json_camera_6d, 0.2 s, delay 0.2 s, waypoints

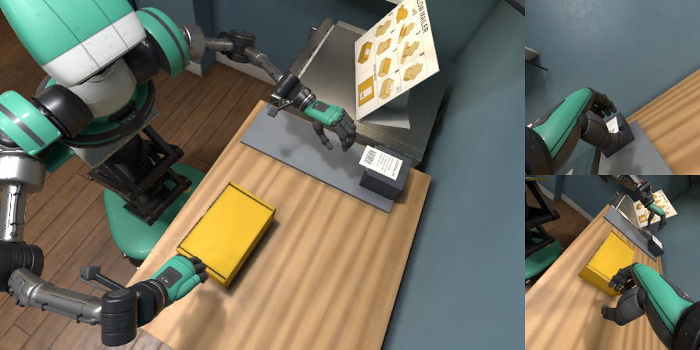R -182 235 695, -6 52 85, 54 -70 47, 39, tips 15 20 124, 21 74 125, 4 74 125, -13 75 122, -28 77 109. L 210 -82 887, 44 78 44, -62 -9 78, 40, tips 15 -19 125, 21 -73 126, 4 -74 126, -12 -75 122, -27 -76 109. Base. Camera 1724, 6 -48 -87
{"right": {"position": [-0.182, 0.235, 0.695], "rotation": [-0.838, -0.488, 0.245, 0.543, -0.698, 0.466], "gripper": 0.039, "thumb": [0.015, 0.020, 0.124], "index": [0.021, 0.074, 0.125], "middle": [0.004, 0.074, 0.125], "ring": [-0.013, 0.075, 0.122], "little": [-0.028, 0.077, 0.109]}, "left": {"position": [0.210, -0.082, 0.887], "rotation": [-0.643, 0.621, -0.448, -0.624, -0.087, 0.777], "gripper": 0.040, "thumb": [0.015, -0.019, 0.125], "index": [0.021, -0.073, 0.126], "middle": [0.004, -0.074, 0.126], "ring": [-0.012, -0.075, 0.122], "little": [-0.027, -0.076, 0.109]}, "base": [0.000, 0.000, 0.000]}

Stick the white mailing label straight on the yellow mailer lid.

{"right": {"position": [-0.183, 0.235, 0.695], "rotation": [-0.832, -0.495, 0.249, 0.552, -0.696, 0.459], "gripper": 0.039, "thumb": [0.015, 0.021, 0.124], "index": [0.021, 0.074, 0.125], "middle": [0.004, 0.074, 0.125], "ring": [-0.013, 0.075, 0.122], "little": [-0.028, 0.077, 0.109]}, "left": {"position": [0.255, -0.110, 0.923], "rotation": [-0.397, 0.786, -0.474, -0.616, 0.155, 0.772], "gripper": 0.025, "thumb": [0.015, -0.027, 0.124], "index": [0.021, -0.065, 0.125], "middle": [0.004, -0.068, 0.126], "ring": [-0.012, -0.067, 0.122], "little": [-0.027, -0.069, 0.109]}, "base": [0.000, 0.000, 0.000]}
